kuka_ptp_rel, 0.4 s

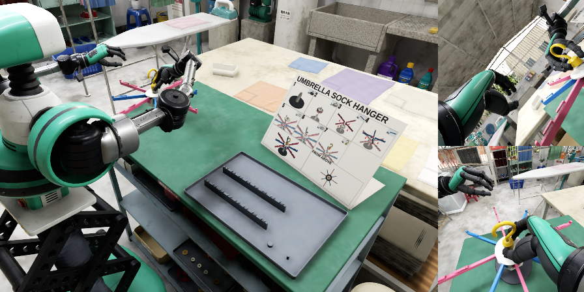R joints 89 3 -72 43 120 -69 -10, 559 140 1008, -55 39 -74, 57 82 0, 25, tips 15 25 125, 24 64 126, 7 65 125, -10 40 66, -21 39 59. L joints 152 109 -146 120 154 -4 -94, 542 334 1073, 83 -18 -52, -42 41 -81, 18, tips 15 -30 125, 24 -63 125, 6 -63 125, -10 -40 66, -21 -39 60. Torso joints 236. Base. Camera -176 -811 1578, 61 50 -61, 63 -77 0

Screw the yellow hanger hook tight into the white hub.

R: PTP_REL {A1 -0.99, A2 6.04, A3 -1.62, A4 11.49, A5 -3.13, A6 7.78, A7 9.94}
R: GRIP(6.4)
R: SET_thumb({thumb_x 1.9, thumb_y 24.7, thumb_z -7.0})
R: SET_index({index_x -1.9, index_y -6.7, index_z -2.5})
R: SET_middle({middle_x -0.9, middle_y -12.3, middle_z -3.7})
R: SET_ring({ring_x 0.0, ring_y -0.1, ring_z -2.8})
R: SET_little({little_x 0.9, little_y -0.1, little_z -2.6})
L: PTP_REL {A1 0.05, A2 -0.05, A3 -0.07, A4 -0.01, A5 0.01, A6 0.04, A7 0.00}
L: GRIP(17.6)
